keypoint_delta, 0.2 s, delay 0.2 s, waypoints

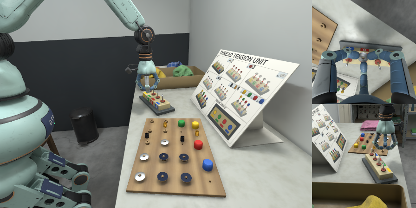R -52 259 707, 0 100 0, -3 0 100, 21, tips 0 -20 132, 14 9 132, -16 9 132. Camera 1118, -2 43 90, 100 5 0

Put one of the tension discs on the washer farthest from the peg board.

R498496602500500516501499487t500503499i498497498m502499499
